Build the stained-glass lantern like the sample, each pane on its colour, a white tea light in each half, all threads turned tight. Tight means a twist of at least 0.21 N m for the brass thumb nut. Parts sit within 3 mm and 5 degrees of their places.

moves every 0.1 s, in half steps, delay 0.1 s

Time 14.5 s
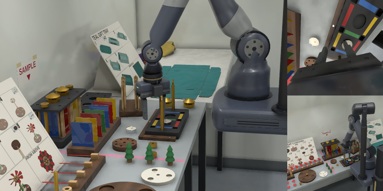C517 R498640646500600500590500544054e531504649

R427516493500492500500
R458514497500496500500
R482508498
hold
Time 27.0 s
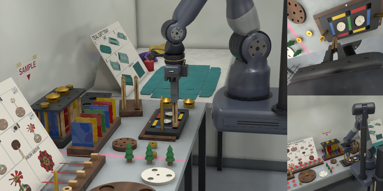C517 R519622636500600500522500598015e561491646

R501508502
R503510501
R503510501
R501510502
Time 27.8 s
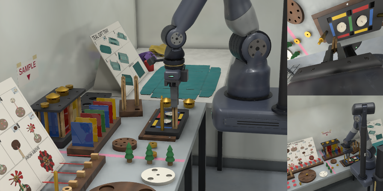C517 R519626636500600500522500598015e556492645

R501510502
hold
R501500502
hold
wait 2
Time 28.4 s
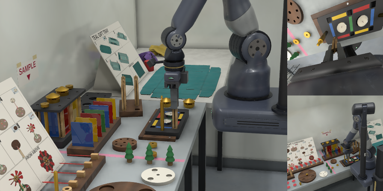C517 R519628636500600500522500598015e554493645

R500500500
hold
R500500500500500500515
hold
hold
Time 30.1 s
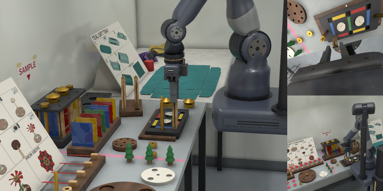C517 R518620636500600500522500598030e562491646

R466484541500494500500
R441490565500490500500
R422492587500488500503
R412494600500486500500
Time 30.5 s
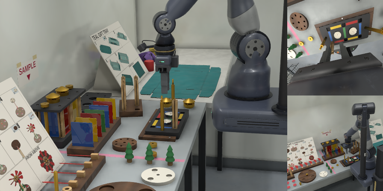C517 R509616647500600500517500599030e562490649

R409494603500484500500
R409496605500484500500
R410498602501484502500
R413498599501484502500
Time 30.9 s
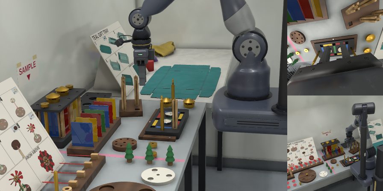C517 R490615669500600499505501600033e549495657

R419500591503486501500
R439504570503490501500
R458506548501494502500
R481508522501496502500
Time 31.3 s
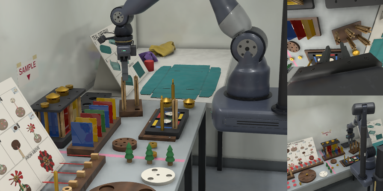C517 R474615687500600500496500600033e537502666

R496508506
R500504500
hold
R502500499
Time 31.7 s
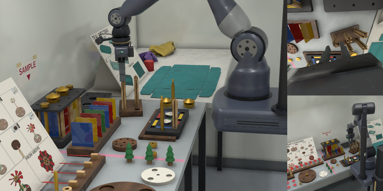C517 R472617688500600500495500600033e535504668

hold
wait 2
R503510501
R503524501
R500536500
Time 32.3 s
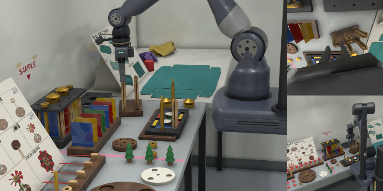C517 R473617688500600500495500600033e534504668

R502540499
R502536499
R503528501
R503516501
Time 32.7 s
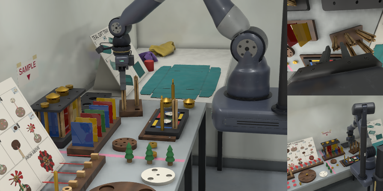C517 R473626688500600500495500600033e530507669

hold
hold
R500498500500500500467
hold
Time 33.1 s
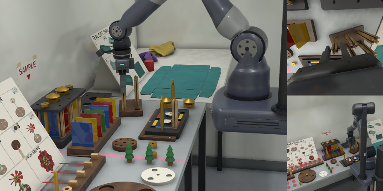C517 R473628688500600500495500600033e529508670

hold
hold
hold
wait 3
R502484499
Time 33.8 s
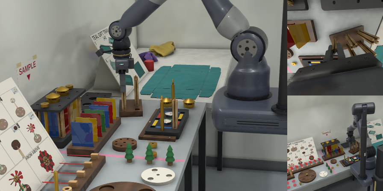C517 R472628688500600500495500600016e529508670

R502470499
R504462499
R506464493500502500500
R517476472500506500500
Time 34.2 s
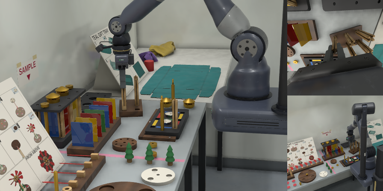C517 R473623688500600500495500600015e531506669

R531488447500508500500
R546494423500512500500
R558496403500516500500
R562498393500518500500
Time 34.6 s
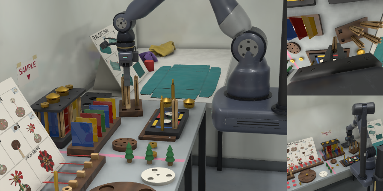C517 R479619677500600500501500600015e537501663

R564500392500518500500
R563502395498516501500
R561502400497516499500
R548504418497514499500
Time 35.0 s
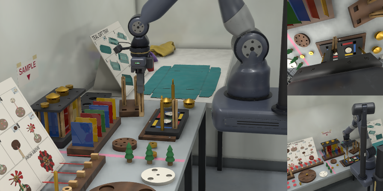C517 R492619654499600501514499599015e546496652

R533508440500510500500
R520508469
R508506488
R502504499
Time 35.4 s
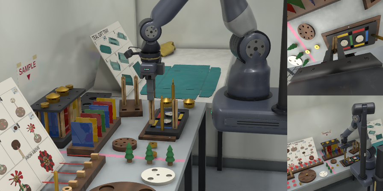C517 R499621640499600501522499598015e550494647

hold
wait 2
R501500502
R501502502
R501506502
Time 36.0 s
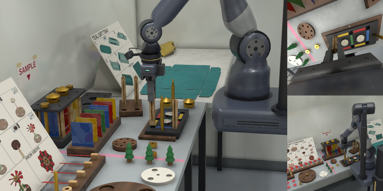C517 R499622640499600501522500598015e549495647

R501508502
R501510502
R501510502
R501510502
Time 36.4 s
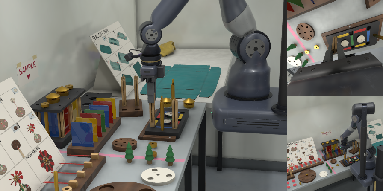C517 R499623640499600501522500598015e548495647

R500510500
R500510500
R501508502
R501508502
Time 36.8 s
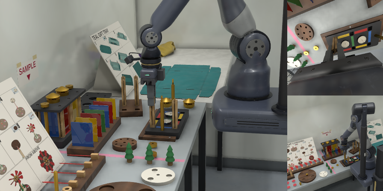C517 R499626640499600501522499598016e545496646

R503510501
R503508501
hold
hold
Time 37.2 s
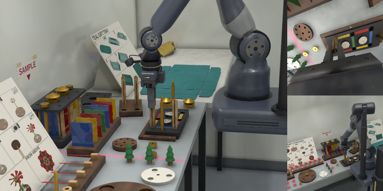C517 R499628640499600501522500598016e544497646

hold
R500500500499500498515
hold
hold
R501498502
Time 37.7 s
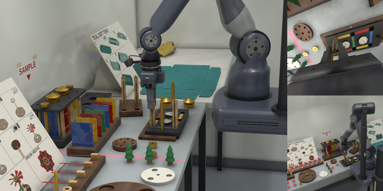C517 R499628640500600500522500598030e543497646

hold
hold
hold
hold
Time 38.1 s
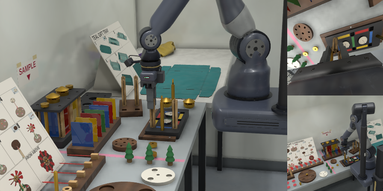C517 R499628640500600500522500598030e543497646

hold
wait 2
R503484501
R503468501
R503448501
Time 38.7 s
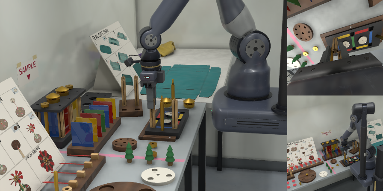C517 R499627640500600500522500598030e544497646

R501440502
R498454511
R495476526500498500500
R488490554500494500500
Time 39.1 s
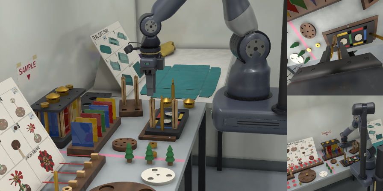C517 R499616641500600500522500598030e554493648

R480494582500490500503
R475498604500486500500
R472500618500484500500
R471502622500486500500
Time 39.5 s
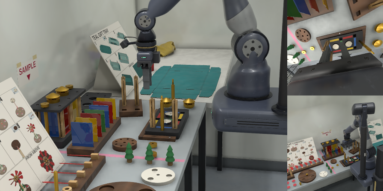C517 R495614657500600500515500599033e552493654

R471502620500486500500
R469504623500484500500
R472506618503484501500
R475508604503486501500
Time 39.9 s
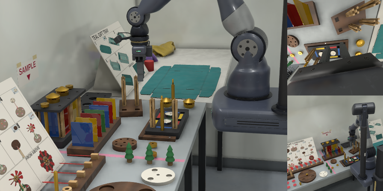C517 R489615683500600499503501600033e546497664

R481508580502490499500
R490506547502494499500
R496504523
hold
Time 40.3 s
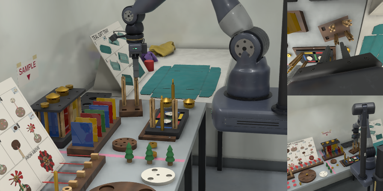C517 R485616701500600500495500600033e541501673

hold
hold
hold
R500510500
R500522500
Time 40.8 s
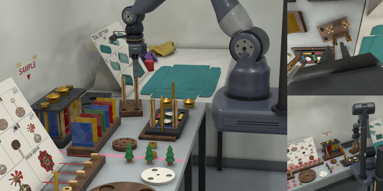C517 R485617702500600500495500600033e541502673

R502536499
R502540499
R500536500
R502528499
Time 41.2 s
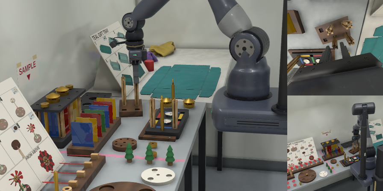C517 R485624702500600500495500600033e537504675

R502514499
hold
hold
R502500499500500500467
